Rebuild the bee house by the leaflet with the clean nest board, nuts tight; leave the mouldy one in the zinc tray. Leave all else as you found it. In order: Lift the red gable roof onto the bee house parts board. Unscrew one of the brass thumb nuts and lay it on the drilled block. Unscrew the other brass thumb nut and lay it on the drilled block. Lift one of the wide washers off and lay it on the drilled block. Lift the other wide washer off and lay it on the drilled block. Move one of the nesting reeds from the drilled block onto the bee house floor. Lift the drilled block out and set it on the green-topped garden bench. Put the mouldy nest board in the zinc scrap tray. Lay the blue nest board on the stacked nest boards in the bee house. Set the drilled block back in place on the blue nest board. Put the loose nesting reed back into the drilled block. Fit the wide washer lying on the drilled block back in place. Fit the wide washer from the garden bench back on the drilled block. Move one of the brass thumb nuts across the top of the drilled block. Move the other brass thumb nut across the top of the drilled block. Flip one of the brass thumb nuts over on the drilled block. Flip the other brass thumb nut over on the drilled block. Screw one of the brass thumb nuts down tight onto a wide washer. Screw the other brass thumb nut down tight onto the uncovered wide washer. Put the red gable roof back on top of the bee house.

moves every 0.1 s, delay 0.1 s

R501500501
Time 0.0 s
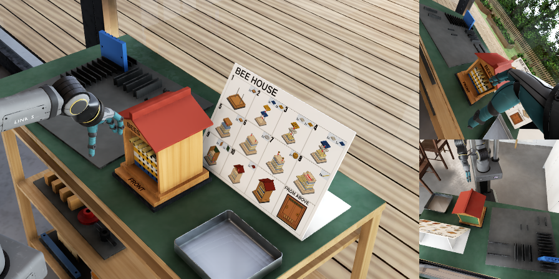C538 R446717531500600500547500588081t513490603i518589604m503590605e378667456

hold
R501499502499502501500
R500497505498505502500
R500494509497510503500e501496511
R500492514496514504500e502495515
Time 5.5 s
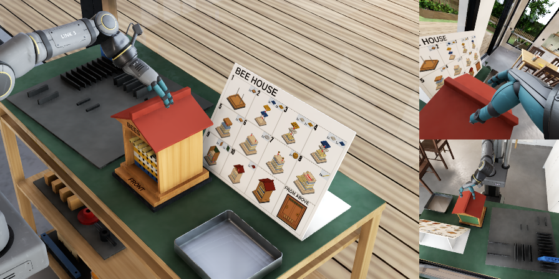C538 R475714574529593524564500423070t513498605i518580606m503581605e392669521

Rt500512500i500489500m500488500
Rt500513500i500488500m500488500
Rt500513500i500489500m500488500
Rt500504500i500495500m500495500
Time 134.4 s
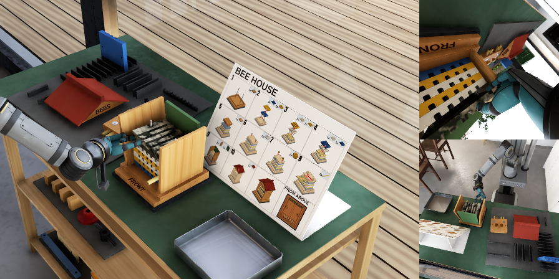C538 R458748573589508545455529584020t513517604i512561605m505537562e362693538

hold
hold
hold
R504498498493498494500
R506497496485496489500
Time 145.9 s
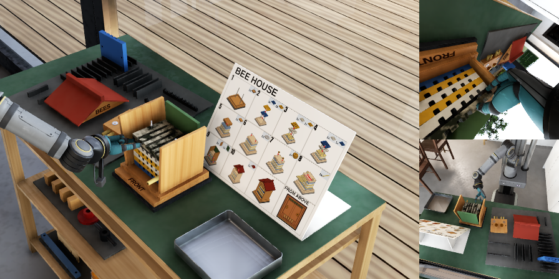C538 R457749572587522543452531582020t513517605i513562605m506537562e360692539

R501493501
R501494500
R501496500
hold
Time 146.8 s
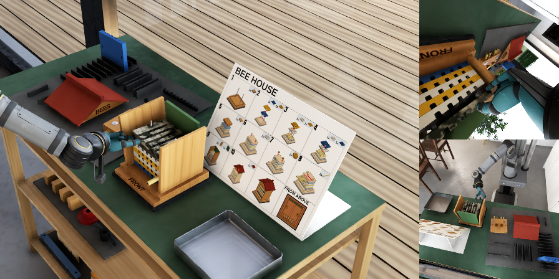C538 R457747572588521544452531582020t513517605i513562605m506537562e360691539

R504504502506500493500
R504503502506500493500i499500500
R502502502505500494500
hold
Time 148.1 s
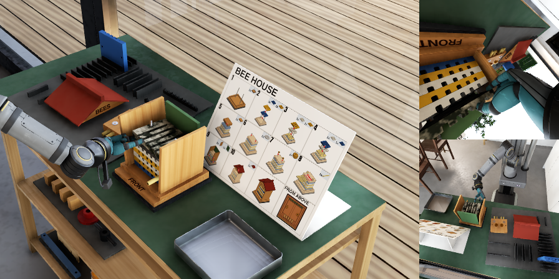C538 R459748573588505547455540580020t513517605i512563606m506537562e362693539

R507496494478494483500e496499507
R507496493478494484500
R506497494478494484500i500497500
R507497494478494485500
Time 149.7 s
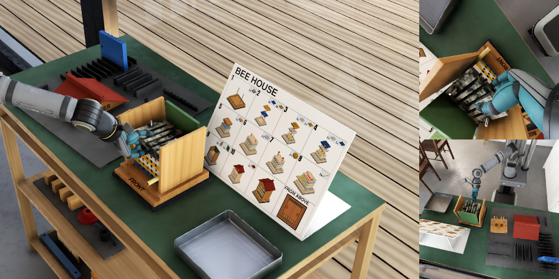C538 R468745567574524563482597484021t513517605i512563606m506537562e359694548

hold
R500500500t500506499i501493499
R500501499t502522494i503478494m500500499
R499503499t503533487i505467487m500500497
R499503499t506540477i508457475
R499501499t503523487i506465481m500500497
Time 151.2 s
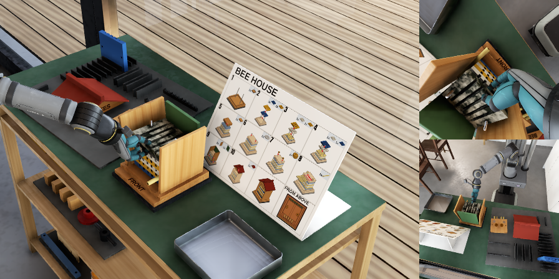C538 R467747567574524563482597485000t514535601i513556604m506537554e359694548

R498503498506500493500
R498503498508500491500
R498502498508500491500
R498502498507500492500
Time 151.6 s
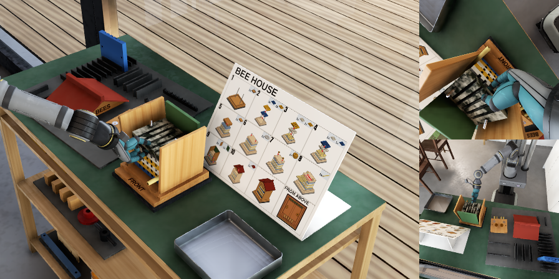C538 R467747567576513564490599491000t514535601i513556604m506538553e358692546

R498502498507500492500
R498502498507500491500t505534475
R498501498508500491500
R498500498506500493500
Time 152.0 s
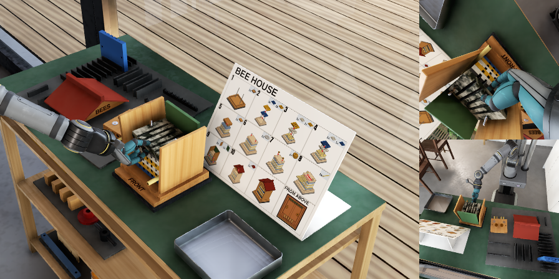C538 R467747567576500565500600500000t514533602i513555604m506538553e357691543

R499498499504500495500
R499497499
R499496499
R499496499
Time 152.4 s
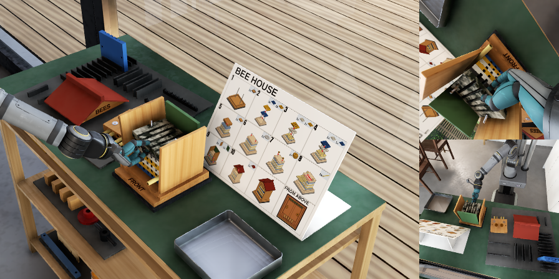C538 R466747567576494565505600503000t514534602i513555604m506538553e357690542

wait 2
R499495499500500498500
R498493499499500497500
R498493499499500497500
R498497499499500498500
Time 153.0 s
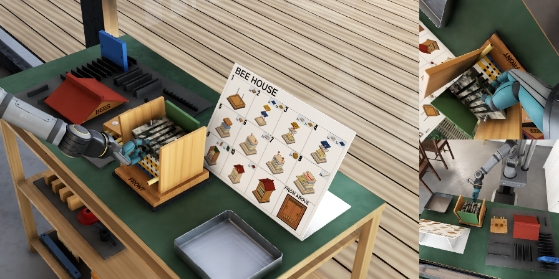C538 R466746567576494565506600502000t514534602i513556604m506538553e356690542

hold
hold
R499496499t504533476i508459474m500500499
R499493500500500499500t503528483i507464481
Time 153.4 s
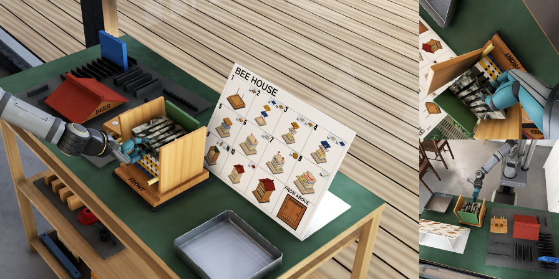C538 R466745567576493565507600501000t514534602i513556604m506538553e356689542

Rt502523486i506468485
Rt502521489i505471487
R500499500t501519490i504474489
Rt501518491i504476490
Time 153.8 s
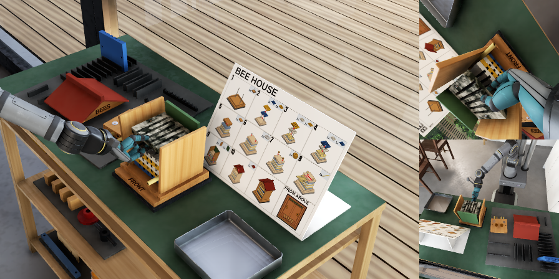C538 R466743567576493565508600501001t514532602i513554605m506538552e355689542

Rt501518491i504478491
Rt501517492i502479492
R500498499i501480492
R500495499501500500500
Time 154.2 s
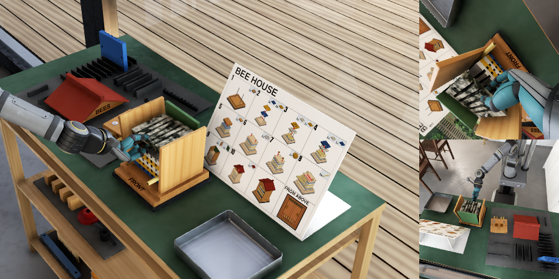C538 R466743567576493565508600501002t513532602i515554605m506538552e355689542

R500493499i502481493
R500492499t502517493
hold
hold
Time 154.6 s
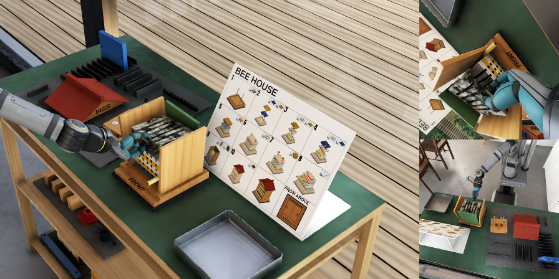C538 R466741567576493565508600502002t512531602i513555605m506538552e355689541

R500497499
hold
hold
R500499499505500501500
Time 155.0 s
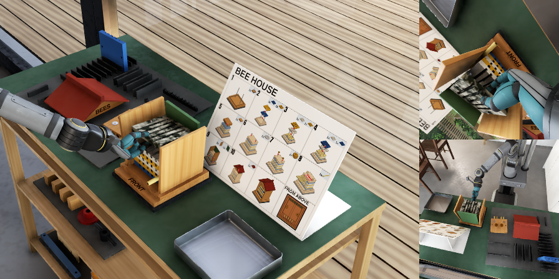C538 R467741567576493565508600502002t512531603i513555605m506538552e354689541

R499501499508499502500t504517492i503482494
R499502500511499503500
R499503500511499502500
R499502500508499502500
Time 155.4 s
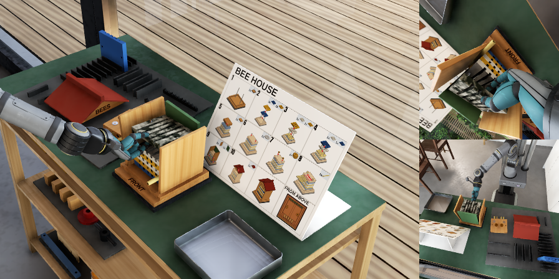C538 R466742567576489564505599511002t512531603i514555605m506538552e356689541

hold
R500500500
hold
hold
R500497500499500499500
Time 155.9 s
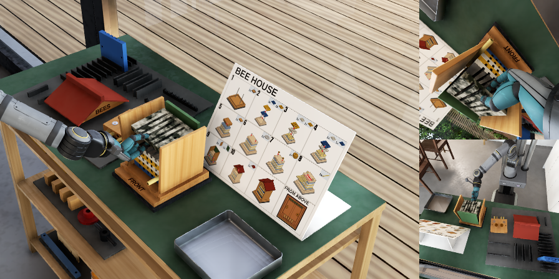C538 R466742567575487564504599516002t513532602i514555605m506538552e357690540

R500495500497500499500
R500493500496500499500t504517492
R500492500496501499500
hold
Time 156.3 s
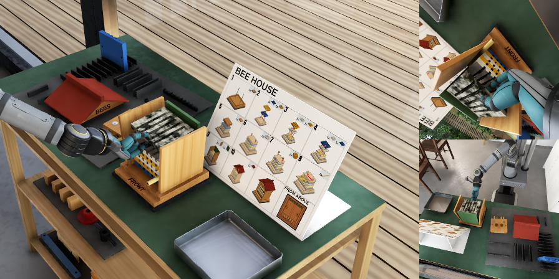C538 R466740567575488565504599513002t514532602i514555605m506538552e356689540

hold
hold
hold
hold
R500496500499500501500
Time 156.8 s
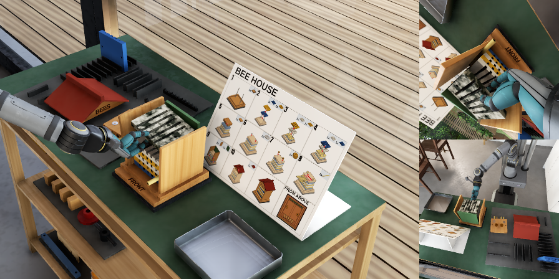C538 R466739566576489564505599511002t515532602i514555605m506538552e355689540

R500493500498500501500
R500490500497500502500
R501489500496500502500
R501489500
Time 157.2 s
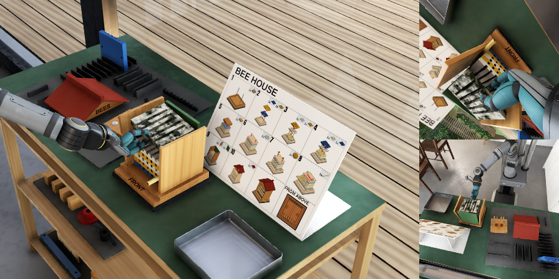C538 R466738566576491564504600509002t515532602i514555605m506538552e354688540

R500490499497500501500
R500493499
hold
hold
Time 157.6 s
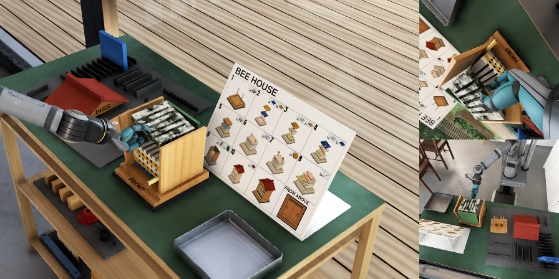C538 R466735566576495565502600505002t516532602i514555605m506538552e353688541

hold
R498487499
R494474498499500501500
R481465495497500503500
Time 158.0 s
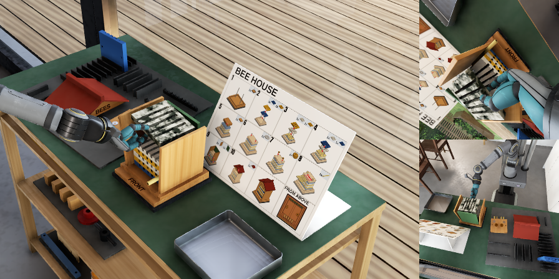C538 R466734566576495565502600505002t516532602i514555605m506538552e353688541

R465466493494500506500
R449472492492501509500
R439478491490501511500
R435482490489501512500
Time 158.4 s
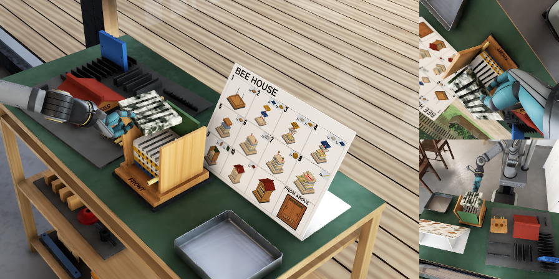C538 R456723564576504565496600499002t516532602i514555605m506538552e342682536

R436484490488501512500
R444486491489501511500t500517492
R455489493491501509500
R473493495
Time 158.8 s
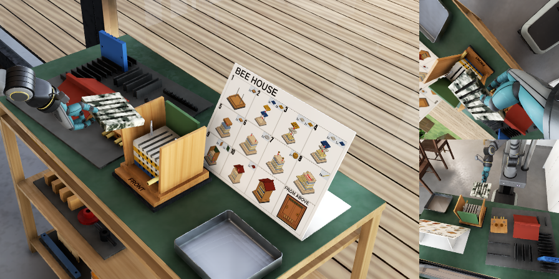C538 R433717560576522562483598486002t516532602i514555605m506538552e324679522

R488497498497500503500
hold
hold
hold
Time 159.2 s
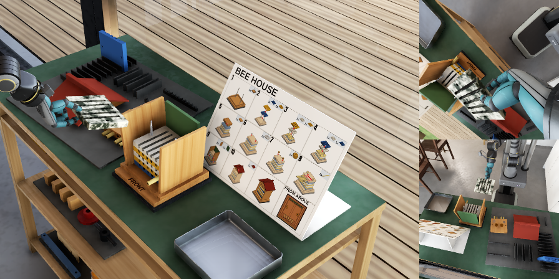C538 R426716559575529560478596482001t515532602i514555605m506538552e320679519

hold
B501496500
B503487500
B506476500
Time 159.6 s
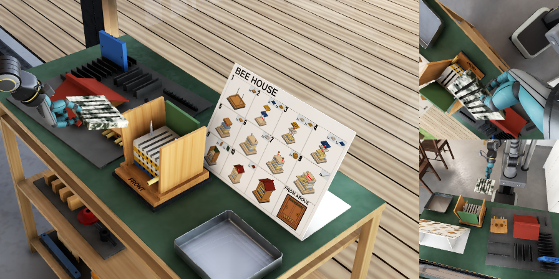C538 R427716559575529560478596481001t515532602i514555605m506538552e321679518

B509467500
B512458500
B514450500
B515443500
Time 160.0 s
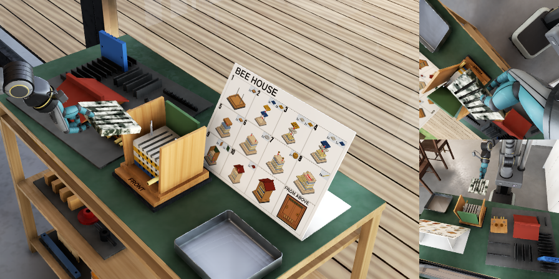C538 R437716552575529560478596481001t515532602i514555605m506538552e331679511

B517438500
B518433499
B519430499
B519428500
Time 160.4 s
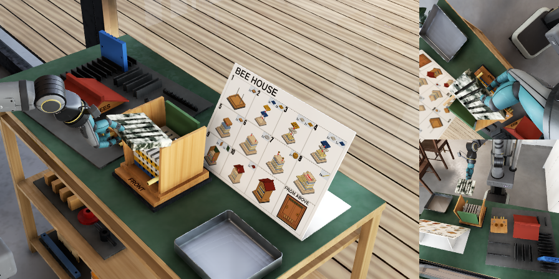C538 R458716537575529560478596481001t515532602i514555605m506538552e351679497

B519428500
B519429500
B518432500
B517437500
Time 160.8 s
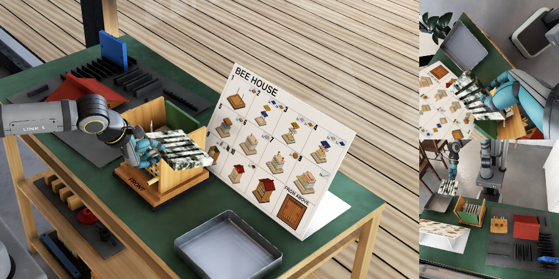C538 R482716519575529560477596481001t515532602i514555605m506538552e376679479

B516443500
B514449500
B512457500
B509466500
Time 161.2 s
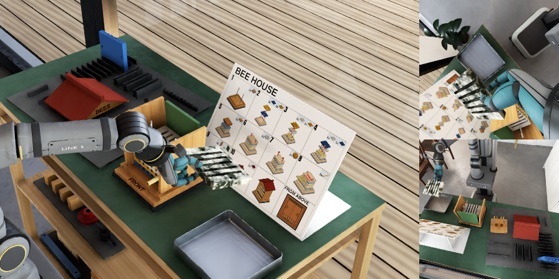C538 R502716505575529560477596481001t515532602i514555605m506538552e396679465

B506476500
B503485500
hold
hold
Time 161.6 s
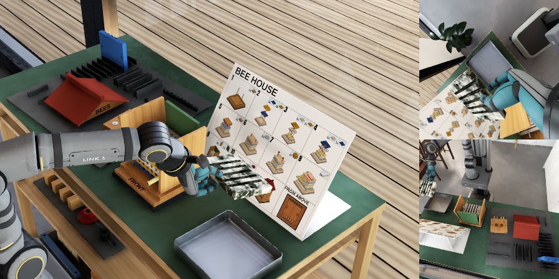C538 R511716498575529560477596481001t515532602i514555605m506538552e405679458

hold
R503515501497499503500
R506532502493498506500
R510552504489497510500
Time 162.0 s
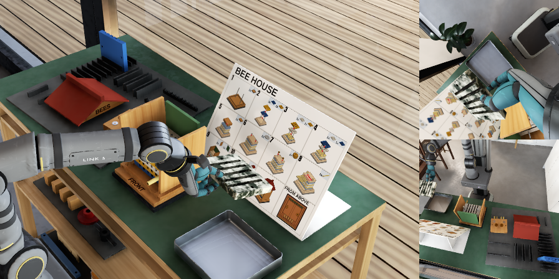C538 R511717498574530560477595481001t515532602i514555605m506538552e405679458

R511562505486496512500
R512568504485496514500
R511567504485496513500
R509557503489497510500
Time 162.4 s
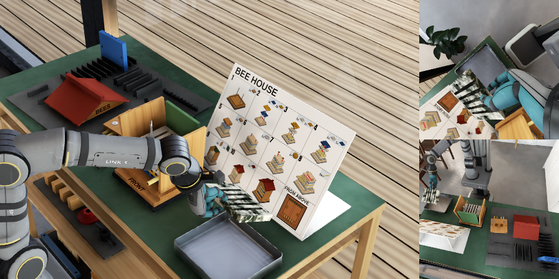C538 R515738500566549557466587465001t515532602i514555605m506538552e415679469

R506545502492498507500
R503534501t499517492
R501528500498500502500t500513494i502486496
R499520500498505506500t500505498i500495499
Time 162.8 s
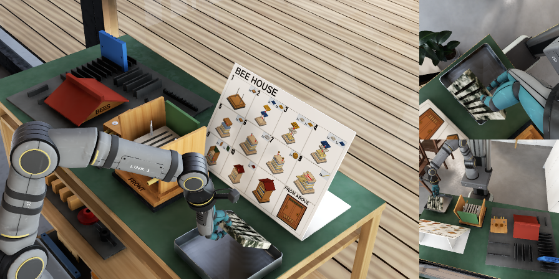C538 R517756501559561553458579455001t515532602i513555605m506538552e425682478

R499512499497509510500t501499500i500501500
R499507500495509512500t501498500
R500507500493505512500t501500500i500499500
R501509501492502512500t501499500i500499500
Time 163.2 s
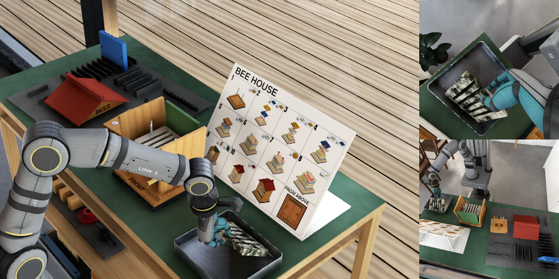C538 R517762500557568546448573456004t514531602i513558606m506538552e429684482

R501512501491500512500t500497500i500502499
R502515501491500511500t499486501i500508499m500499504
R502516501491500511500t499489502i500504500m500499505
R503517501493500509500t499488502i500509500m500499506
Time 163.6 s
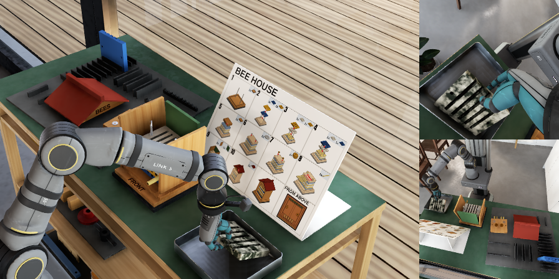C538 R516766500547580537437560450009t514527602i513560605m506537553e436689488

R503516502494500508500i500507500m499500505
R503514502495500506500t499491500i499511499m499500505
R502512502496500505500t499496500i499506499
R500508499t500495500i500506499
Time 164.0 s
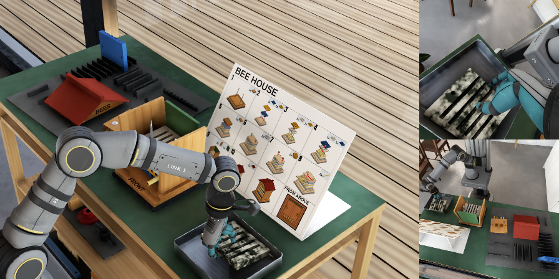C538 R517772501538587530432548445026t513515604i513570605m505536560e442695492

R497504497499500501500i500503500m500500501
R494501495499500501500i500501500
R493500494499500502500i500499501
Rt500499500i500499501
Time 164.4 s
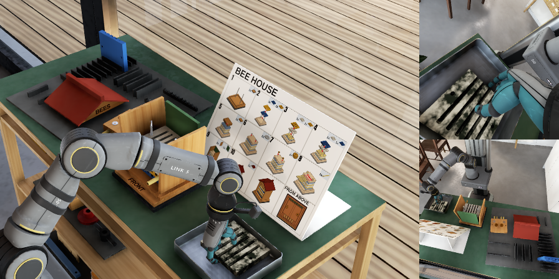C538 R516774500535589528430545444032t513511604i513574605m505536562e443696493

Ri500498501
hold
R500500500
Ri500499500
Ri500499500
Ri500499500
Ri500498500
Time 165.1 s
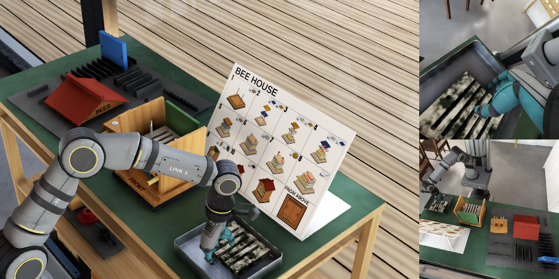C538 R515774499534590528430544444031t513510604i513571606m505536562e442695493

R501500499i500497500
hold
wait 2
R500489499
R500478499
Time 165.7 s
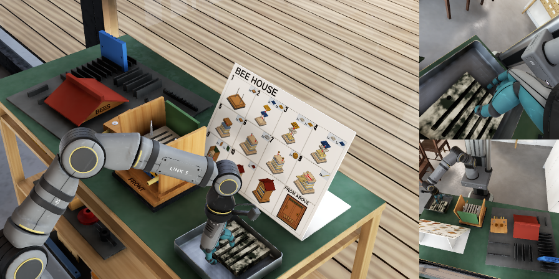C538 R515774499534590528430544444030t513510604i513569606m505536562e443696493

R500466500
R500459500
R501448501
R501440500
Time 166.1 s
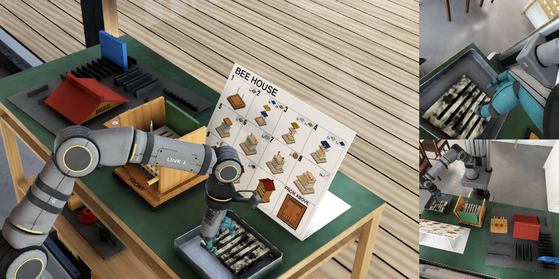C538 R515763499534590528430544444030t513510604i513569606m505536562e440693491

R500442500
R500453499
R500471500
R501487500
